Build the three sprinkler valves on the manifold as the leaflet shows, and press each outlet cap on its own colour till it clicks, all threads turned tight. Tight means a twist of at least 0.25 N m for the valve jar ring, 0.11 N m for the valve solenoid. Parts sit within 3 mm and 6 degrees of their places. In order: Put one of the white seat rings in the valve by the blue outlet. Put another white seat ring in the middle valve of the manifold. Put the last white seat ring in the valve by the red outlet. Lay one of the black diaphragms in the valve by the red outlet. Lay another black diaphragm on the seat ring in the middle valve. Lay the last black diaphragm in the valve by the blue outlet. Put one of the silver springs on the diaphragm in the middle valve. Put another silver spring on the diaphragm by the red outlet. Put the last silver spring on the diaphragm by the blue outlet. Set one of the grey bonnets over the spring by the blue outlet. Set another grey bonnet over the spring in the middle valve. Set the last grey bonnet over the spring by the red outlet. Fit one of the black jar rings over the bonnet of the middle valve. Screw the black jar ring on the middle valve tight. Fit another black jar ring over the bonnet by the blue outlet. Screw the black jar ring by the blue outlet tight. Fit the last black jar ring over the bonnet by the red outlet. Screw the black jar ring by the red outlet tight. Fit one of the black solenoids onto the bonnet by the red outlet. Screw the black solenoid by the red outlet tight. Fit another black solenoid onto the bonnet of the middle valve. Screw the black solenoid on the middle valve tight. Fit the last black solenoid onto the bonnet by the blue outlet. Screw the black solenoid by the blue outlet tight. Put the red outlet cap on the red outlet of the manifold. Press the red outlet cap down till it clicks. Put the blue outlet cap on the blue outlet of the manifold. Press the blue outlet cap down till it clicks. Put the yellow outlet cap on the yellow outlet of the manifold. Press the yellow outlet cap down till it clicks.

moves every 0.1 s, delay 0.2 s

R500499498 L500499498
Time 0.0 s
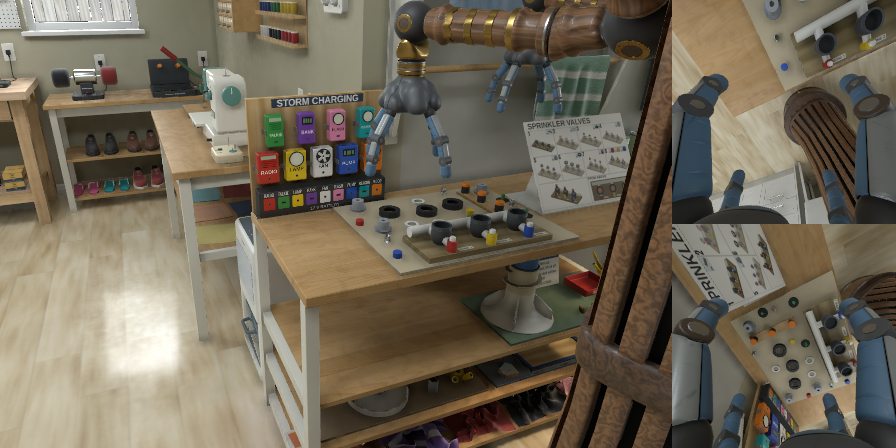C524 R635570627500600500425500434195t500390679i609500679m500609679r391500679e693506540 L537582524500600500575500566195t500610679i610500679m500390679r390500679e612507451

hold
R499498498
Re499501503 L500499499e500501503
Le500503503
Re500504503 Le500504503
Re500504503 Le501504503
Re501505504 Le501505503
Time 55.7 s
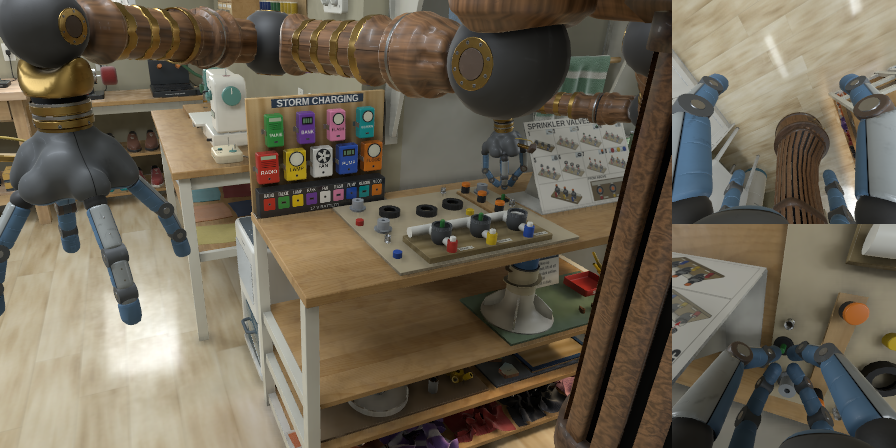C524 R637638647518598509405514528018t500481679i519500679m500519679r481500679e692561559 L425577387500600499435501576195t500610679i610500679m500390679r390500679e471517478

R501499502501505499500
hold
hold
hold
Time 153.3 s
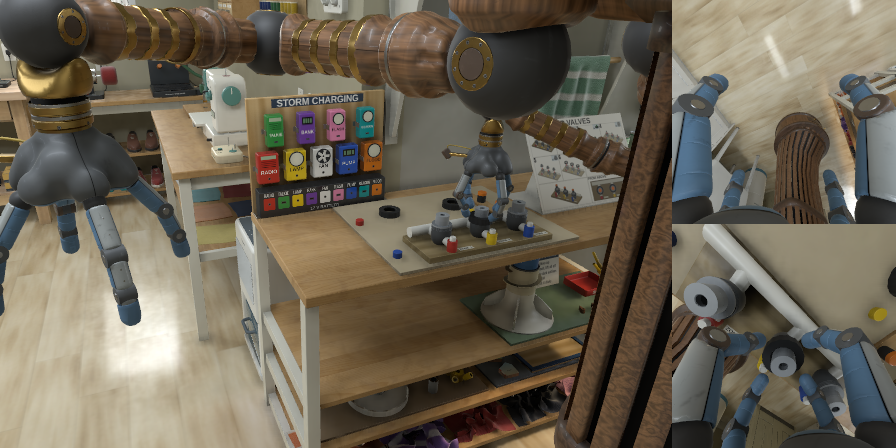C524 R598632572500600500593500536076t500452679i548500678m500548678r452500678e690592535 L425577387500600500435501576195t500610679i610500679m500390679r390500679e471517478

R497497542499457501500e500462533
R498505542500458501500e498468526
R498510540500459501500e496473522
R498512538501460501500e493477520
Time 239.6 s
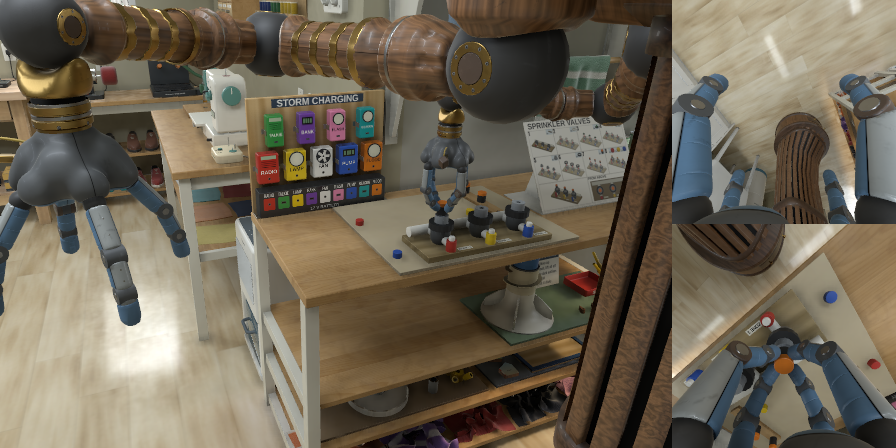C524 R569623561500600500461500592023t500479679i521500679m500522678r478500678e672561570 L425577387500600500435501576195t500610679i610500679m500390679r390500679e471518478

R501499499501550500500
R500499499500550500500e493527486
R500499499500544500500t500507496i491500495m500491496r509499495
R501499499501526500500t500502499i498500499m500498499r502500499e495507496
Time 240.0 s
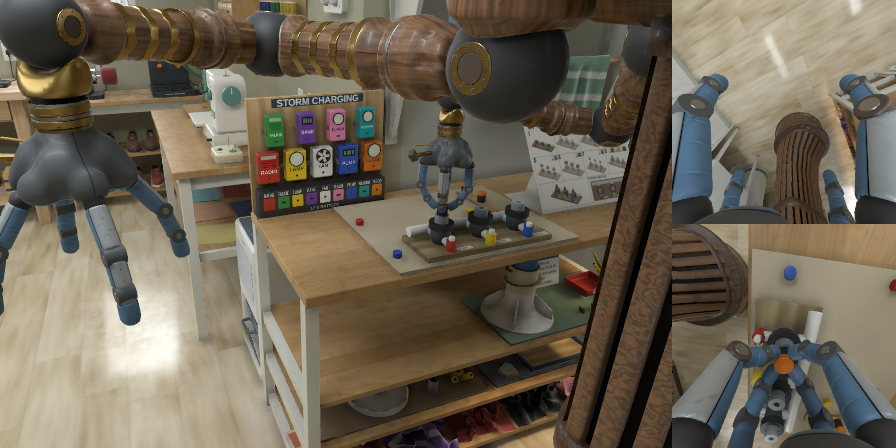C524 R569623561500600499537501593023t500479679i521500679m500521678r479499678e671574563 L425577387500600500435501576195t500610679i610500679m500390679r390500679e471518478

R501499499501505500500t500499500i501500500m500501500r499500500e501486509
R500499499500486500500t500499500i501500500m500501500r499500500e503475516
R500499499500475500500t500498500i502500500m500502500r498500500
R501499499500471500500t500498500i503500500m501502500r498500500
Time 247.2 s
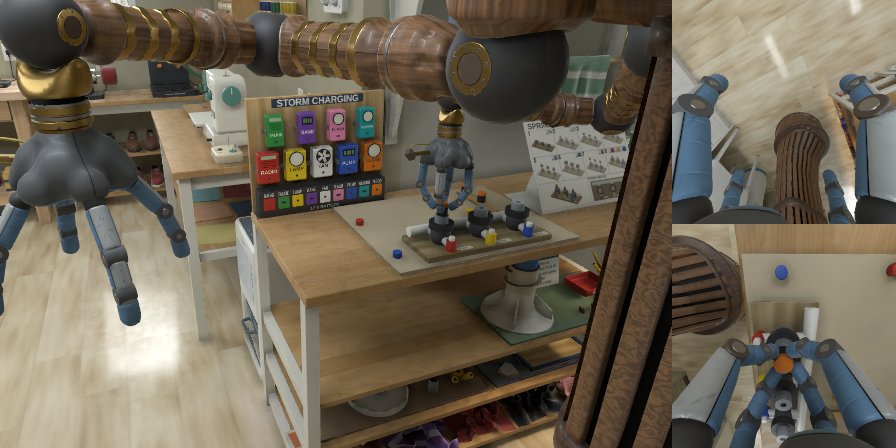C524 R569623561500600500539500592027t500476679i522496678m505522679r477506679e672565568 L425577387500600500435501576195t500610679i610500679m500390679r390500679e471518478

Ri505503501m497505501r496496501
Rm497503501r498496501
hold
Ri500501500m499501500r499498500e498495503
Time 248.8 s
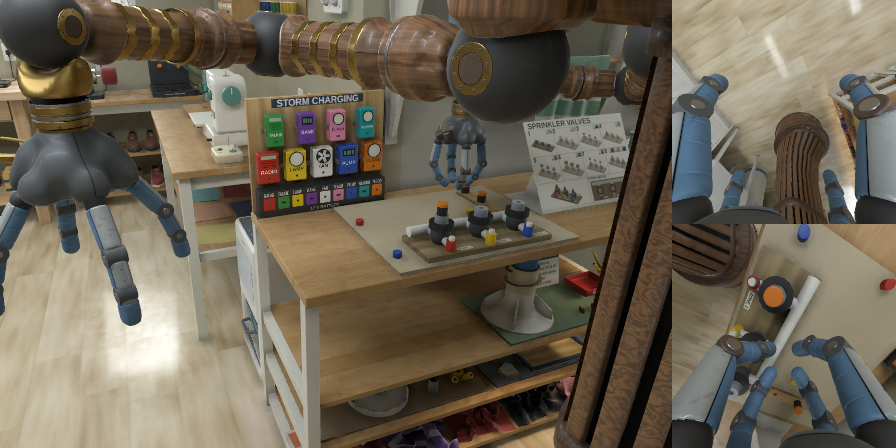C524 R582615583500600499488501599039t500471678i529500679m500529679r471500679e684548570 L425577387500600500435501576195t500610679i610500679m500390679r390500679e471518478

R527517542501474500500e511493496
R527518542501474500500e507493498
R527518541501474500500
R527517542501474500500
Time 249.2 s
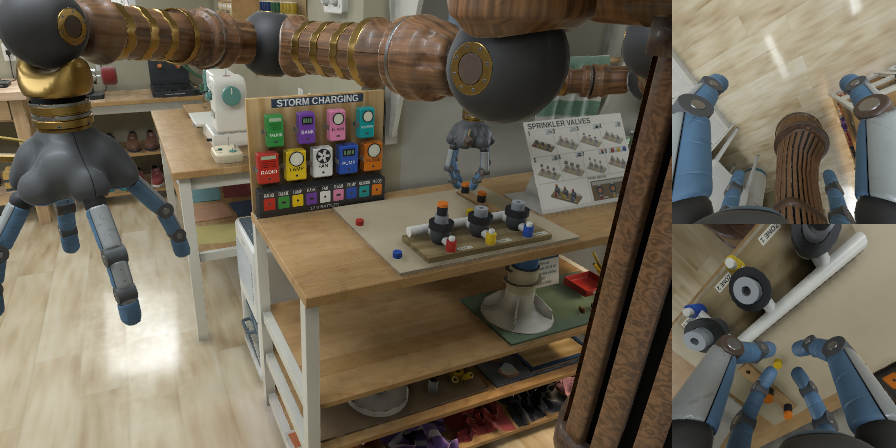C524 R594623602500600499450501587039t500471678i529500679m500529679r471500679e692544567 L425577387500600500435501576195t500610679i610500679m500390679r390500679e471518478

R527517542501474500500
R527516541501474500500e496497503
R526515541502475500500e494496505
R523511536502475500500e493497505
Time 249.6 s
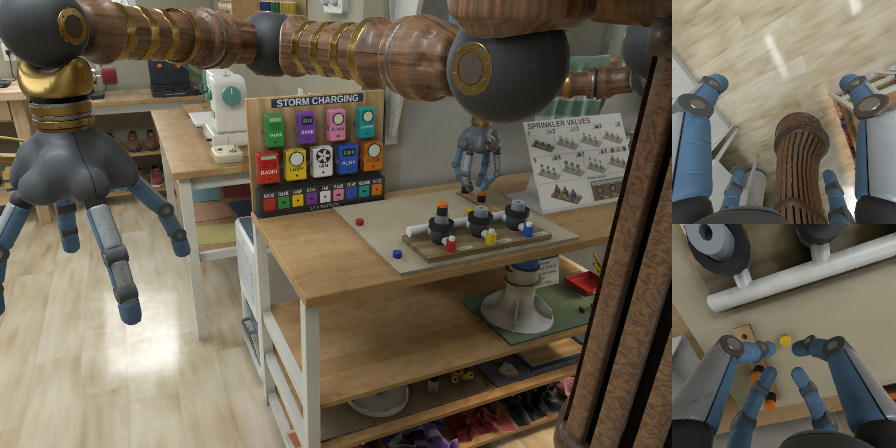C524 R606631621500600499420501560039t500471678i529500679m500529679r471500679e693543566 L425577387500600500435501576195t500610679i610500679m500390679r390500679e471518478

R519507529501474500500e492499505
R513503521501476500500e492499505
R509501513501480500500e494498504
R505499507501486500500
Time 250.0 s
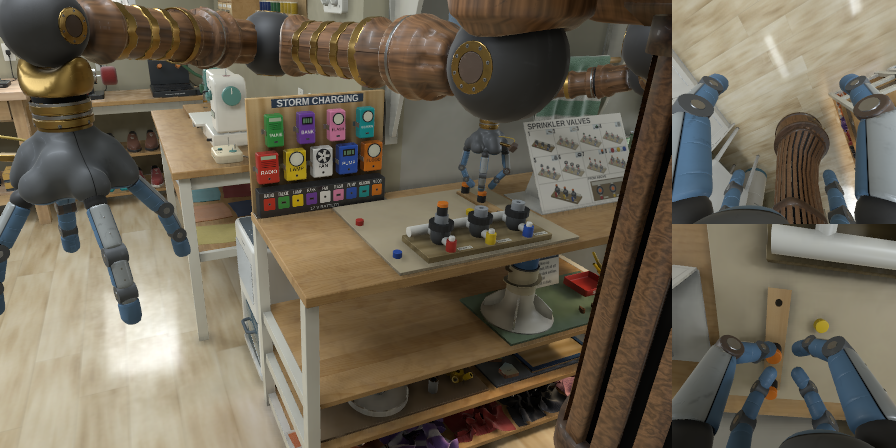C524 R616636637500600499403500525039t500471678i529500679m500529679r471500679e691541568 L425577387500600499435501576195t500610679i610500679m500390679r390500679e471518478

R502499503501491500500
hold
R500499499
hold
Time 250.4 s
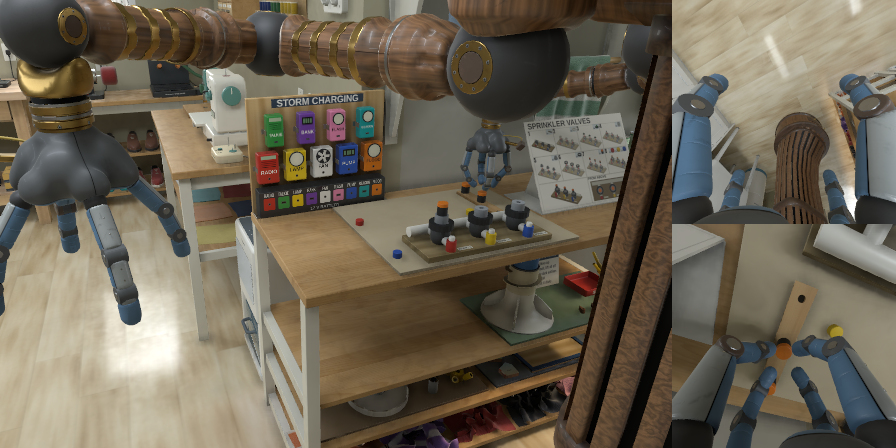C524 R618637641500600500400500506039t500471678i529500679m500529679r471500679e690541569 L425577387500600499435501576195t500610679i610500679m500390679r390500679e471518478

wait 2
R500504499
R500511498
R499516498
R499517499t500502500i498500500m500498500r503500500
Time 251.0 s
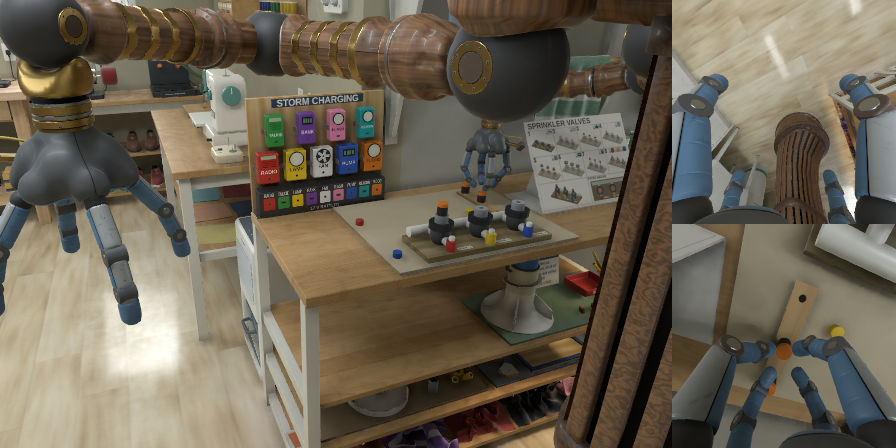C524 R618638641500600500400500506039t500471678i529500679m500529679r471500679e690541569 L425577387500600499435501576195t500610679i610500679m500390679r390500679e471518478

R500513499t500504500i496500500m500496500r505500500
R500506498i496500500m500496500
R499502498t500504500i495500500m500495500r505500500
Rt500504500i495500500m500495500r505500500
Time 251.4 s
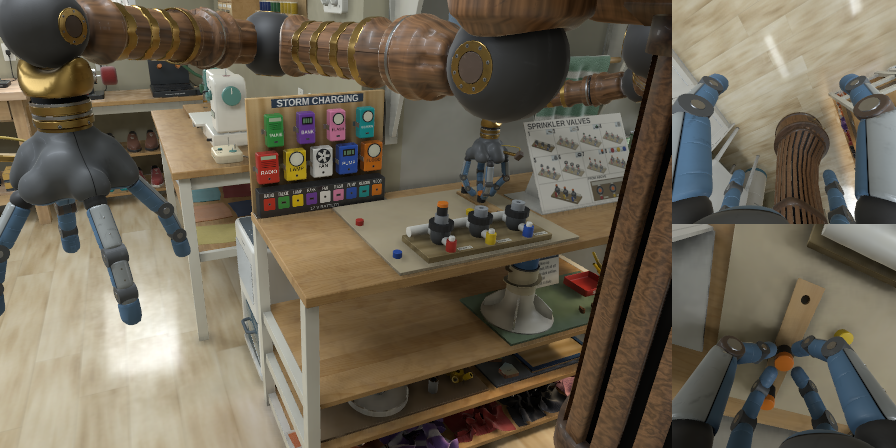C524 R618645641500600500400500506036t500473678i528500679m500528679r473500679e689546568 L425577387500600499435501576195t500610679i610500679m500390679r390500679e471518478

Rt500504500i495500500m500495500r505500500
Rt500504500i495500500m500495500r506500500
Rt500501500i498500499m500499499r503500499
Rt500504497i493500496m500493496r508500495
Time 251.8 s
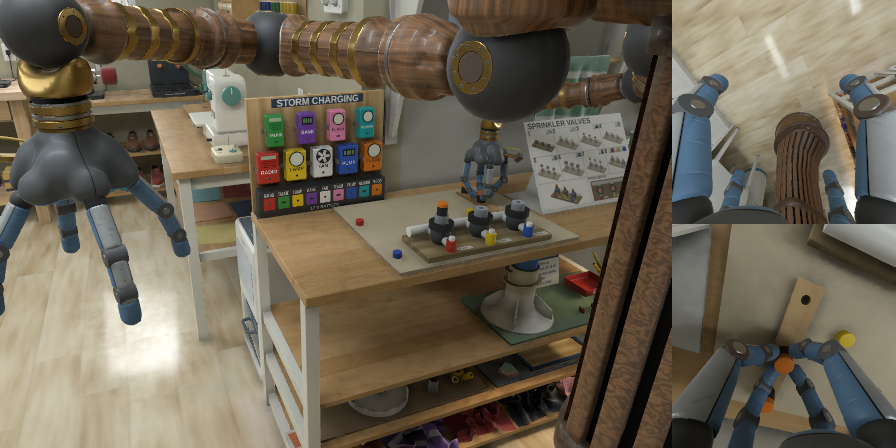C524 R618646641500600500400500506026t500477679i523500679m500523679r478500680e688546568 L425577387500600499435501576195t500610679i610500679m500390679r390500679e471518478

Rt500508495i487500492m500488493r513500492
R500495498t500510494i484500491m500485492r516500491
R500491498500498500500i485500492m500486493e499493503
R499486496500488500500t500509496e500490503
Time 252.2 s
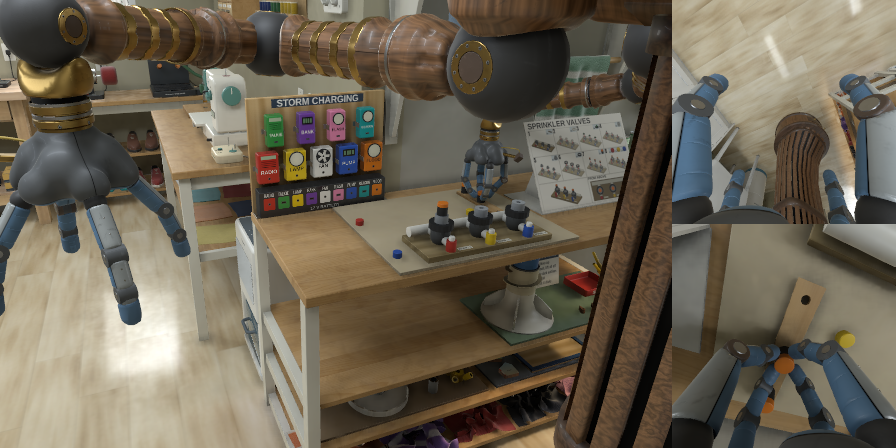C524 R618646641500600500400500506024t500478678i522500679m500522678r479500679e688546568 L425577387500600499435501576195t500610679i610500679m500390679r390500679e471518478

R498482491500478500500t500508496r515499492e503488502
R495480482500468500500e507485500
R492480472500461500500e510484498
R490477464500458500500e512484496
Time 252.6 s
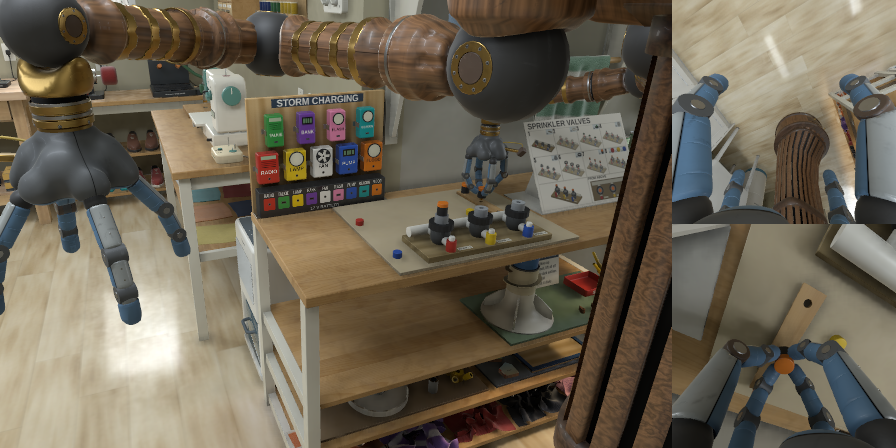C524 R618641639500600500401500488023t500479678i522500678m500521678r480500679e690542569 L425577387500600499435501576195t500610679i610500679m500390679r390500679e471518478

R488477458500457500500e512483496
R487478455500458500500e510482497
R486479455499458500500e507484498
R486480455499458500500e505483499
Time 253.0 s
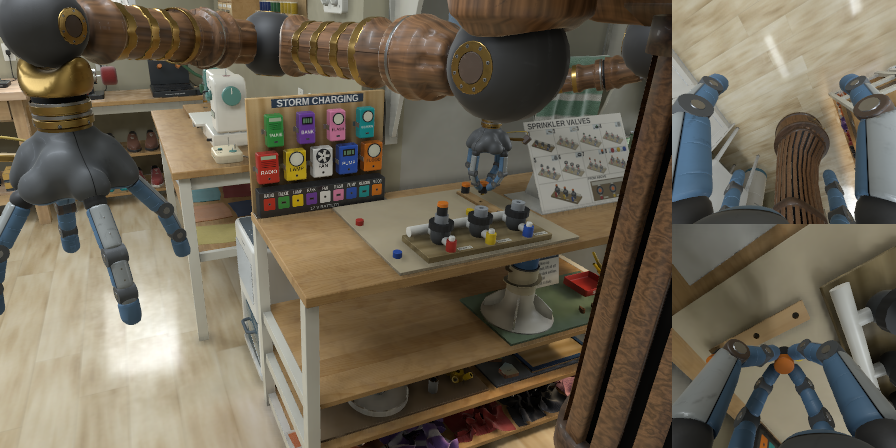C524 R613632624500600501427501431023t500479678i522500678m500521678r480500679e697534566 L425577387500600499435501576195t500610679i610500679m500390679r390500679e471518478

R486482454499458500500e503483500
R486483453499458500500e501484501
R486485453499458500500e497485503
R486487453499457500500
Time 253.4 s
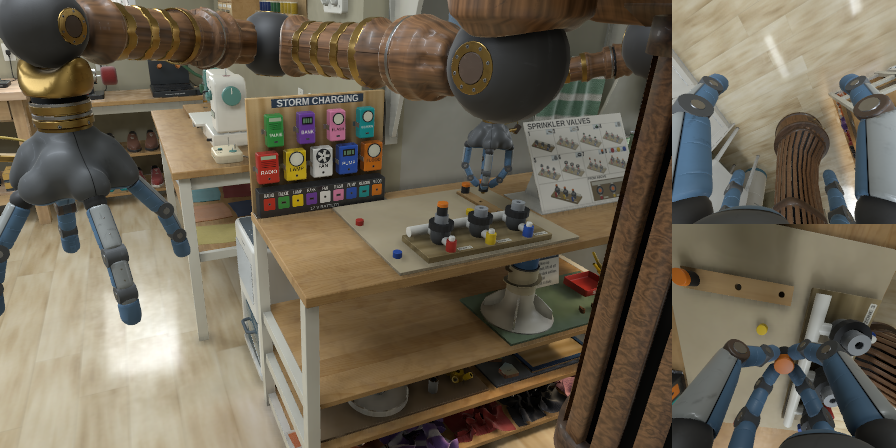C524 R607623604500600501484501401023t500479678i522500678m500521678r480500679e701526565 L425577387500600499435501576195t500610679i610500679m500390679r390500679e471518478

R486489454499457500500
R488493460499458500500
R490497468499459500500e491490507
R493499477499463500500
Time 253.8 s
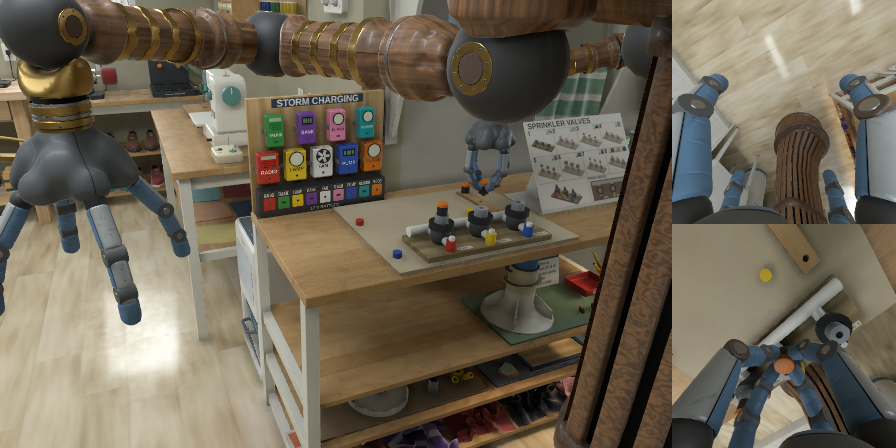C524 R602618586500600501541501409023t500479678i522500678m500521678r480500679e701519565 L425577387500600499435501576195t500610679i610500679m500390679r390500679e471518478

R495500485499470500500
R497500491499479500500
R499500495500487500500
R500500497500494500500
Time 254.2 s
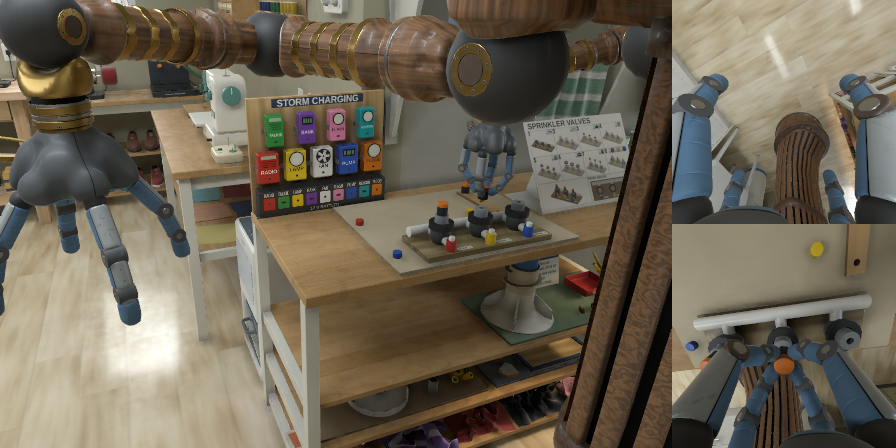C524 R598617573500600500588500452023t500479678i522500678m500521678r480500679e698515568 L425577387500600499435501576195t500610679i610500679m500390679r390500679e471518478

hold
hold
hold
hold
hold
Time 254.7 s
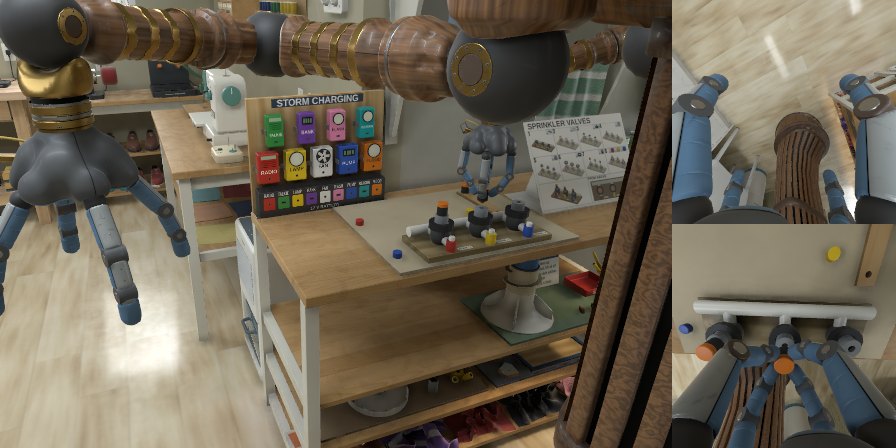C524 R598618572500600500593500464023t500479678i522500678m500521678r480500679e697515568 L425577387500600499435501576195t500610679i610500679m500390679r390500679e471518478

hold
hold
R500500499
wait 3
R500503498
R500508499
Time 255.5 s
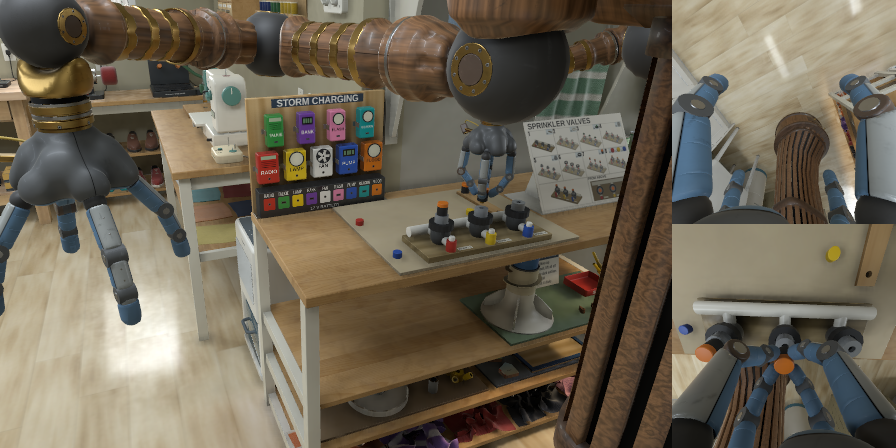C524 R598618572500600500593500463023t500479678i522500678m500521678r480500679e697515568 L425577387500600499435501576195t500610679i610500679m500390679r390500679e471518478

R500509499
R500506499
R500504498
R500502498
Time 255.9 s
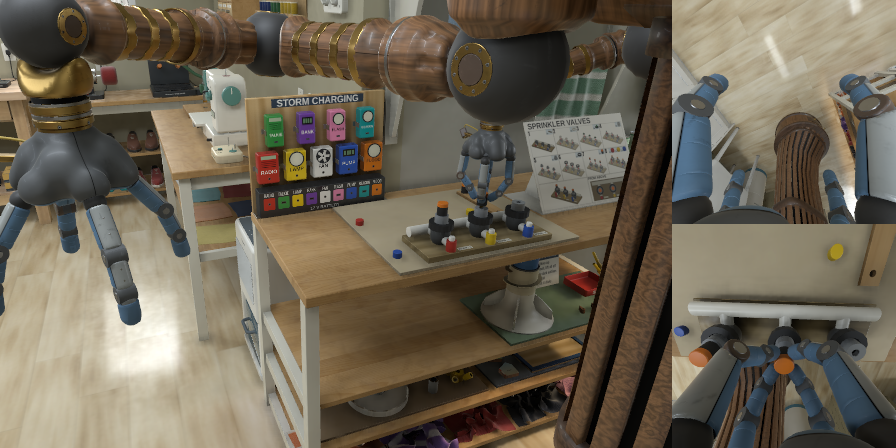C524 R598621572500600500593500463023t500479678i522500678m500521678r480500679e697517568 L425577387500600499435501576195t500610679i610500679m500390679r390500679e471518478

R500500498
hold
hold
R499500498500520500500
R499500498500541500500
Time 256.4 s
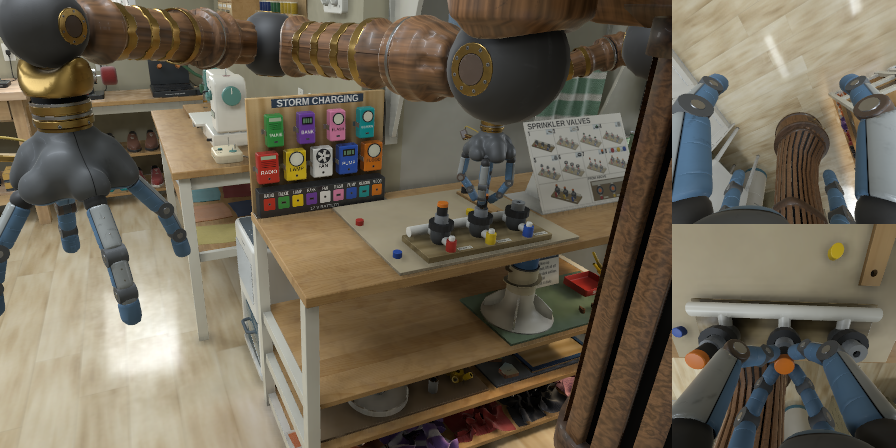C524 R598622572500600500593500463023t500479678i522500678m500521678r480500678e697518568 L425577387500600500435501576195t500610679i610500679m500390679r390500679e471518478

R500500498500548500500e503519497
R500500498500549500500
R500500498500549500500
R500500498500548500500t500509496i486501493m499488494e500518497
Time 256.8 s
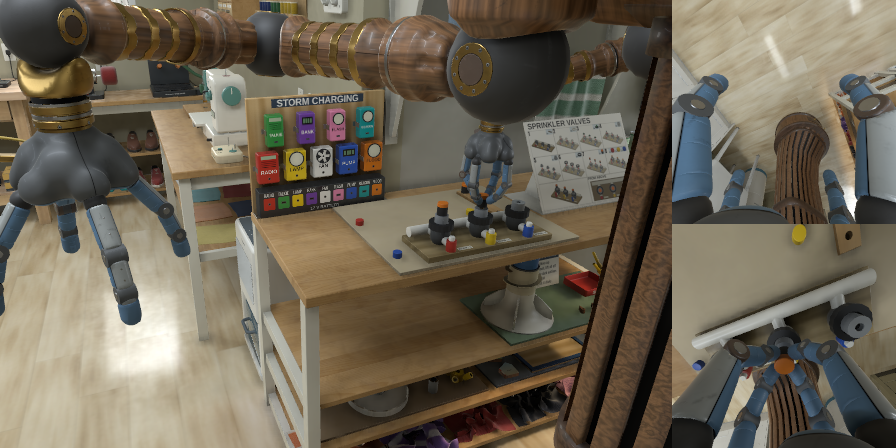C524 R598622572500600500565500424023t500479678i522499678m500521678r480500678e698523567 L425577387500600500435501576195t500610679i610500679m500390679r390500679e471518478

R500500498500548500500
R500500498500549500500
R500500498500548500500
R500500498500548500500
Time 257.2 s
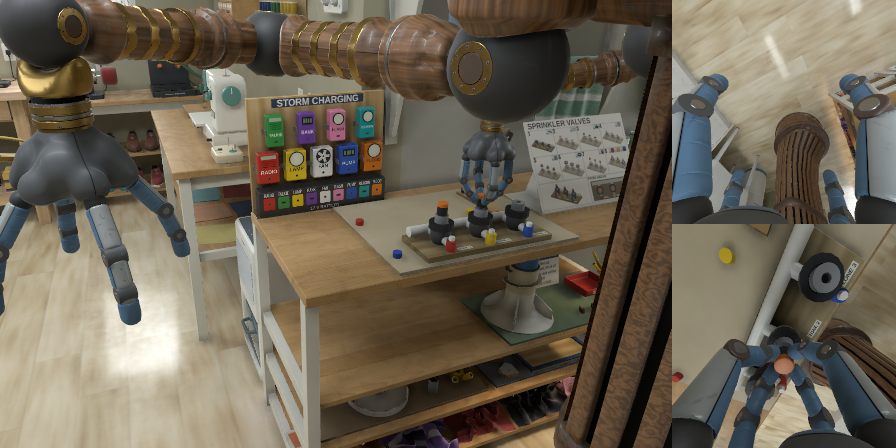C524 R598622572500600500495500400023t500479678i522499678m500521678r480500678e700532565 L425577387500600500435501576195t500610679i610500679m500390679r390500679e471518478

R500500498500548500500
R500500498500548499500
R500500497500548499500e496522496
R500500497500548500500
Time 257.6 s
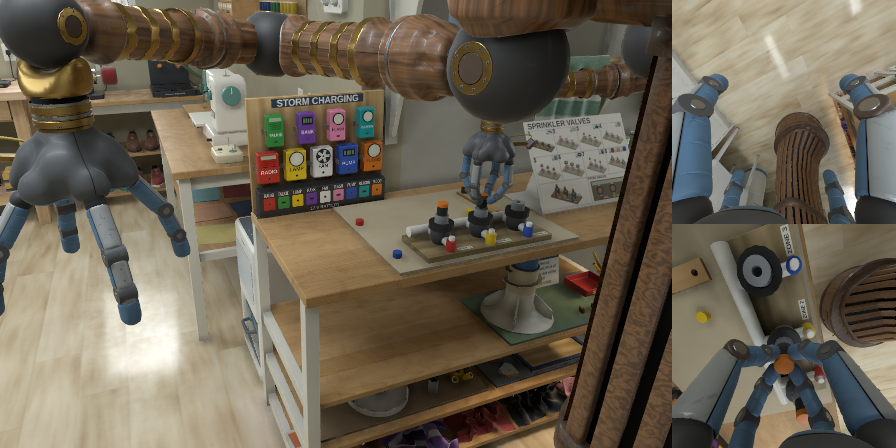C524 R598623572499600500429500430023t500479678i522499678m500521678r480500679e702542561 L425577387500600499435501576195t500610679i610500679m500390679r390500679e471518478

R500500497500548500500
R500500497500548500500
R499500497500548500500e495525492
R499500497500549500500
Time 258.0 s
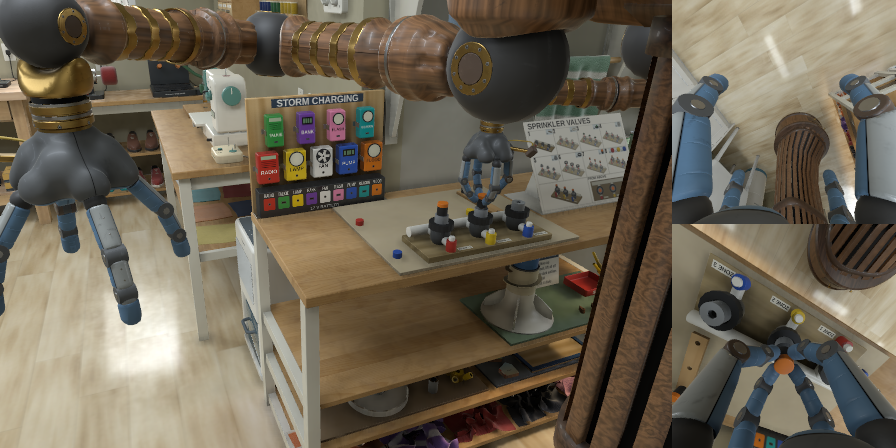C524 R598623572500600500401500488023t500479678i521499678m500521678r480500679e701552558 L425577387500600499435501576195t500610679i610500679m500390679r390500679e471518478

R499500497500550500500
R499500498500550500500
R499500498500550500500e491528489
R499500497500550500500
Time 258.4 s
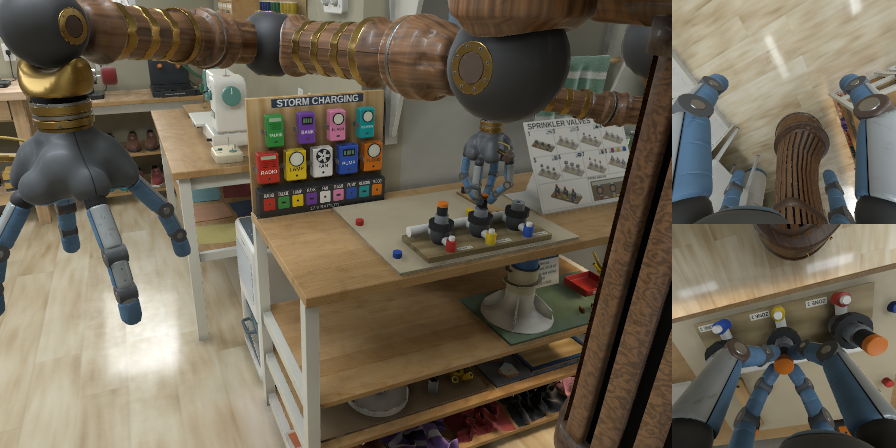C524 R598623572501600500426500567022t500479678i521500678m499521678r479500679e699564553 L425577387500600499435501576195t500610679i610500679m500390679r390500679e471518478

R499500498500550500500
R499500498500551500500e486530486
R499500498501552500500
R499500498501552500500
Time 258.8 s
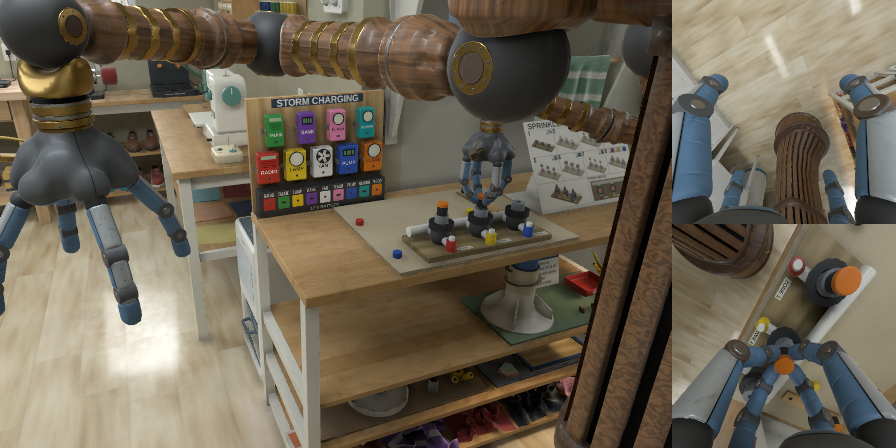C524 R598623572500600499494501600022t500479678i521500678m499521678r479500679e696577546 L425577387500600499435501576195t500610679i610500679m500390679r390500679e471518478

R499500498500549500500e484525487
R499500498500547500500i487499494r514498493e491511495
R499500498500535500500t500504498i494499497m500494497r507499497e498501501
R499500498500516500500t500499500i500499500m500499500r500499500e502494505
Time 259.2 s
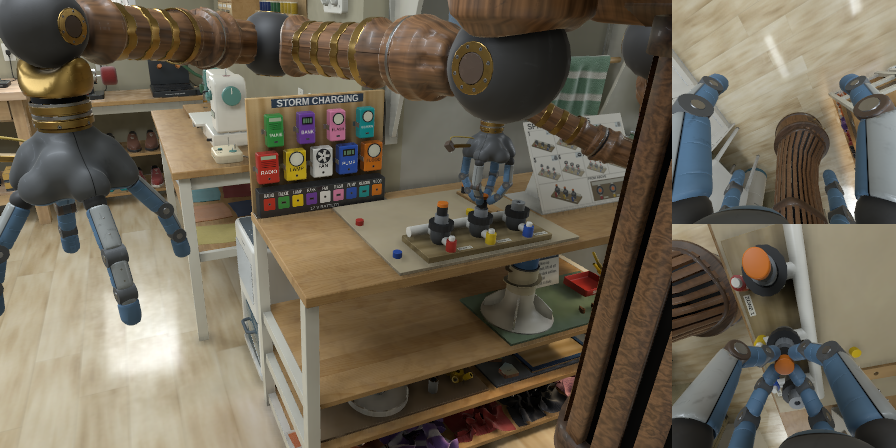C524 R598623572500600499567501575023t500479678i521500678m500522678r479501679e689590539 L425577387500600499435501576195t500610679i610500679m500390679r390500679e471518478

R499500498500497500500i501500500m500501500r499500500e509482512
R500500498500481500500t500498500i501500500m500501500r498500500e512476515
R500500499500473500500t500497500i502500499m500501499r498500499
R500499499500471501500t500496500i503500499m500502499r497500500
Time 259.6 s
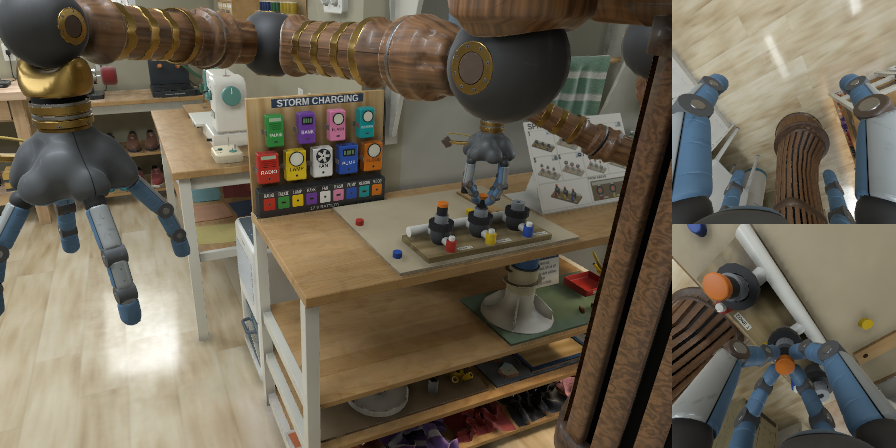C524 R598623572500600499585500553025t500478678i523501679m500524679r478501679e691587541 L425577387500600500435501576195t500610679i610500679m500390679r390500679e471518478

R500498499500465501500m500503499r497500500e509478513
R501499499500456500500
R501499499500451500500
R500499499500450500500t500499500r498500500e507470516
